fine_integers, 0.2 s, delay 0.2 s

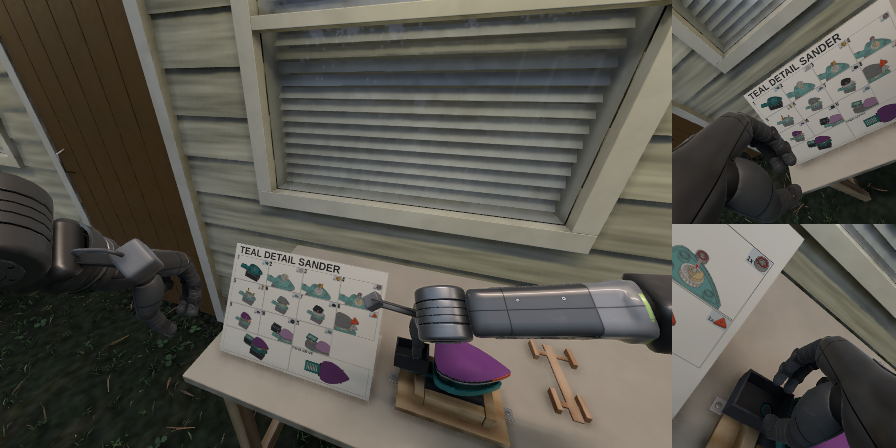R 469 -173 136, 0 0 -100, 94 -35 0, 31, tips 15 23 125, 23 69 125, 6 68 126, -10 41 66, -21 39 60. L 372 222 323, 0 0 -100, -98 18 0, 19, tips 15 -30 124, 24 -63 125, 7 -64 125, -10 -41 66, -21 -39 60. Base. Camera 105 0 612, 88 -1 -47, -1 -100 0
46854,-17343,13640,25821,17834,-56,3091,1540,2283,12462,2348,6926,12548,634,6822,12577,-977,4063,6552,-2144,3871,5953,37173,22212,32323,-20131,24071,-10,1892,1518,-2962,12432,2385,-6321,12487,660,-6386,12476,-1020,-4068,6632,-2140,-3924,5961,0,0,0

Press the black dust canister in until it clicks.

46824,-17300,13553,25816,17843,-50,1852,1541,2852,12372,2353,6169,12557,617,6389,12577,-980,4070,6558,-2122,3869,5961,37162,22220,32328,-20129,24069,-11,1933,1529,-2940,12437,2368,-6381,12553,662,-6391,12473,-1026,-4088,6629,-2076,-3875,5927,2,-2,1
